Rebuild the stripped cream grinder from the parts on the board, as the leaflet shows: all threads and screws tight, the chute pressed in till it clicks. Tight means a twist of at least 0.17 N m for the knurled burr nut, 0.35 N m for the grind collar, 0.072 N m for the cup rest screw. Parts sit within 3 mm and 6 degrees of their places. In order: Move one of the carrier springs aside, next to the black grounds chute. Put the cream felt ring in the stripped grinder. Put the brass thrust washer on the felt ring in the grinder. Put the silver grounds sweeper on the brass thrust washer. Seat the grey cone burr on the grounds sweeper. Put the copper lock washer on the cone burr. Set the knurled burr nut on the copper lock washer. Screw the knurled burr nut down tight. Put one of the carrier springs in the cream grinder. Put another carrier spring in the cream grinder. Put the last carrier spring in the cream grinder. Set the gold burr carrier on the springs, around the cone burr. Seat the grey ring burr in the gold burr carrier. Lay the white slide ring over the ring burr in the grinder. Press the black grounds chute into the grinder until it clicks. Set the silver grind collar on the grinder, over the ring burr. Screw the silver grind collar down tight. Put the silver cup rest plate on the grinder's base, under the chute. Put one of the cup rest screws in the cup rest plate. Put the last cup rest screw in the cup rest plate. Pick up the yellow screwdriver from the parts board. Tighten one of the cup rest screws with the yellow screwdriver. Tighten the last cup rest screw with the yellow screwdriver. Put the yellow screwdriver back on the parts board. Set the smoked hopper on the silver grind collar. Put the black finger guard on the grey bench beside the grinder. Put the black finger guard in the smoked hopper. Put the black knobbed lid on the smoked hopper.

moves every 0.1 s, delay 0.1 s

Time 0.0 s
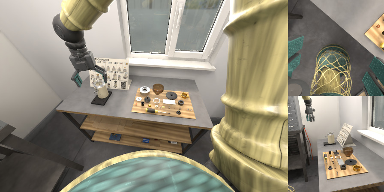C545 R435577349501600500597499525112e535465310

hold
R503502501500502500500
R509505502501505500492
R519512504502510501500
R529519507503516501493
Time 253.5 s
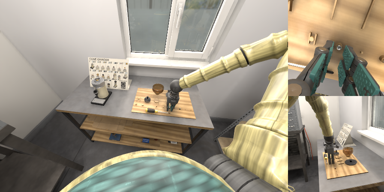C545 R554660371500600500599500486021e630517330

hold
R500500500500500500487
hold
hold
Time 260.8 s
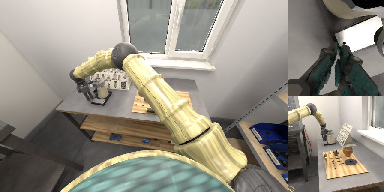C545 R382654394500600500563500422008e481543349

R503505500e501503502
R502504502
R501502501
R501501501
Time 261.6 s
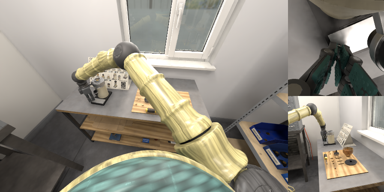C545 R384656394500600500563500422008e482544350

R500503500
hold
hold
hold
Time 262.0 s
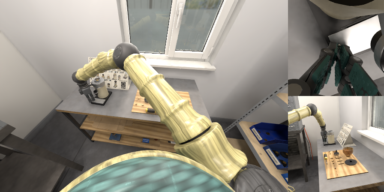C545 R384657394500600500563500422008e482544350

hold
R500500500500500500510
R500500500500500500508
hold
hold
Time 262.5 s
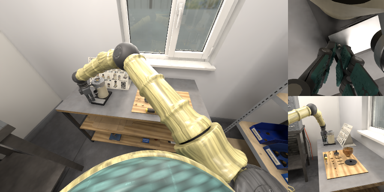C545 R384658394500600500563500422018e482544350

R500496499
R500489498
R498485490
R493484474
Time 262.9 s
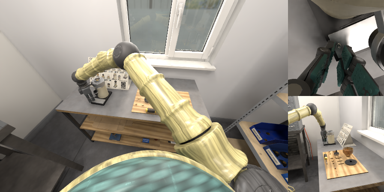C545 R384656393500600500563500422016e482543350

R497485461e501474491
R509486456500498499500e510467493
R527490464500496500503
R543493476499495500500
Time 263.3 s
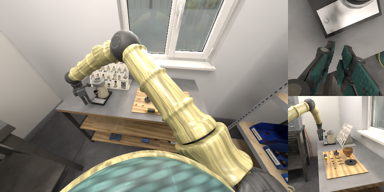C545 R384650379500600501564500423016e484532346

R552495485499494500500e539469507
R555496490499494500500e541473508
R556496492499494499503e541475507
R555497493499493499500e540478506
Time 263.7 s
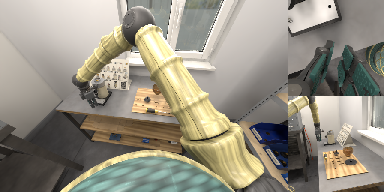C545 R404647371499600501570501429019e499517347

R555498495499493499500e541481505
R556499498500494499500e542483505
R556500499500494499504e542485505
R556500500499494499500e542487504
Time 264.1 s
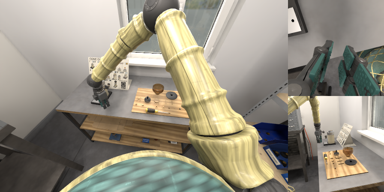C545 R428646368500600501577501436022e516507349

R556500500499494499500e543489503
R556500500500494500500e544489501
R555500500500494500504e544490500
R555500500500493499500e544492499
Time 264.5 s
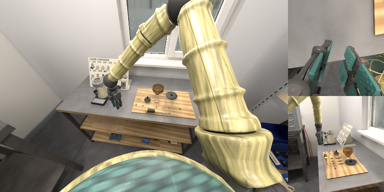C545 R452646368499600501582501443026e535502350

R555500501500493499500e544493498
R555500500499494499500e545494496
R555500500499494499504e546495495
R555500500500494499500e547497494
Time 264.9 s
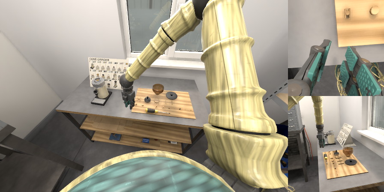C545 R477646368499600500587501451030e555498349

R555500500500494499500e548497491
R555500500500494499500e548499490
R555500500500494499503e550500488
R555500500500494499500e550501486
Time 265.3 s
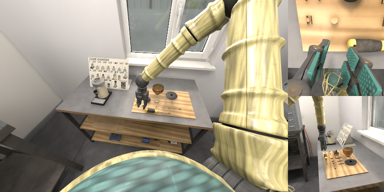C545 R501646368499600500592501460034e577497345

R555500500500494499500e551503483
R555500500500494499500e551504481
R555500501500494499504e550505478
R555500501500494499500e550507476
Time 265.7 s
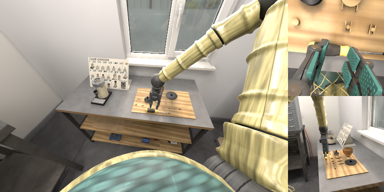C545 R524646368499600500595501468037e600499338

R555500500500494499500e550508473
R555499500500494499500e549509471
R555500500500494499504e547511469
R556502501501493498500e544513468
